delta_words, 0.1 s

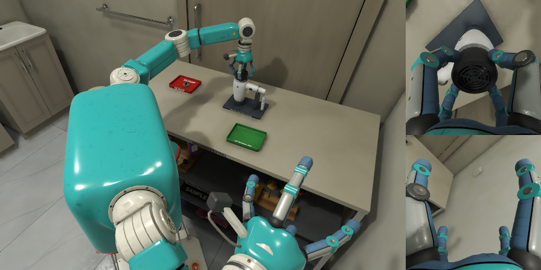R 134 327 204, 62 7 78, 78 -13 -61, 126, tips 0 -73 123, 72 0 123, 0 72 123, -72 0 123. L 177 618 1070, 1 100 0, -93 1 38, 51, tips 0 34 122, 32 0 123, 0 -31 123, -33 0 123. Base. Camera 796, -1 69 73, 100 1 0

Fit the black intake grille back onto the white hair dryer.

R right 0 L left 1 down 1 cw 24 close 15t500477490i463497481m500537479r538497480
